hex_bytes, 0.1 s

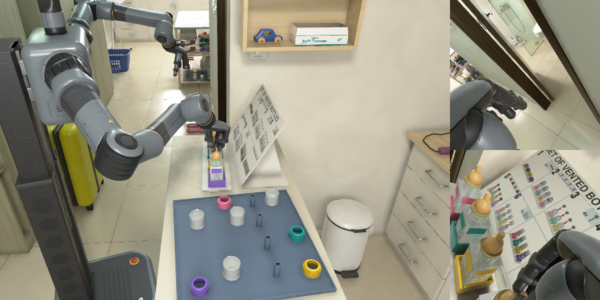R -33 618 1073, -1 100 2, 67 -1 74, 2, tips 16 35 123, 24 54 124, 6 55 125, -14 43 56. L -214 509 1632, 0 100 0, -35 0 -94, 96, tips 17 13 122, 29 -106 123, 6 -107 125, -18 -107 121. Camera 1627, 0 51 86, 100 0 0

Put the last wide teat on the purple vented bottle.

800800800800800800FFF7FF7B881780081D816800829817800800800800800800800800800000800800800800800800800800800800800800
